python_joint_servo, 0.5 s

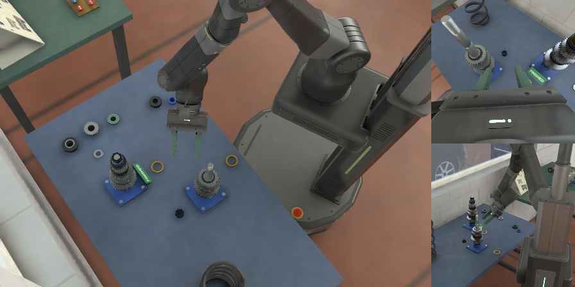R joints -40 52 95 72 46 47, 321 395 155, -30 64 -70, 91 42 0, 51. Torso joints 429. Base. Camera 85 864 1397, 13 -39 -91, -89 -46 7
arm.servo_j([-0.704, 0.906, 1.658, 1.254, 0.803, 0.821])
arm.gripper.move(0.051)
torso.move(0.429)
base.move(0.000, 0.000, 0.000)

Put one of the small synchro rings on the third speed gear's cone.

arm.servo_j([-0.644, 1.098, 1.489, 1.407, 0.699, 0.824])
